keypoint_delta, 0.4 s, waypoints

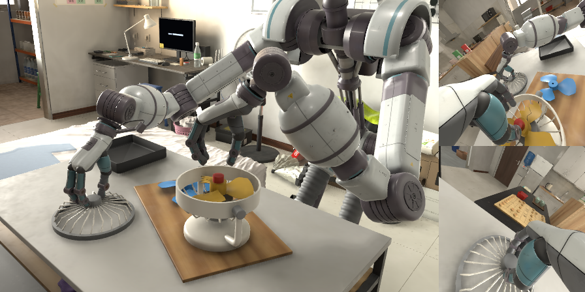R -330 519 961, -1 100 -1, -61 -1 -79, 32, tips 22 31 153, 33 84 154, 9 82 154. L 4 367 891, 0 100 0, 98 0 -19, 44, tips 21 -26 153, 33 -90 154, 9 -90 154. Camera 586, 1 36 93, 100 -3 0

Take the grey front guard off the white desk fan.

R500500500491500489509500512t501510498i499495499m500495499 L503504495486500479513500520t500500500i501500500m500500500
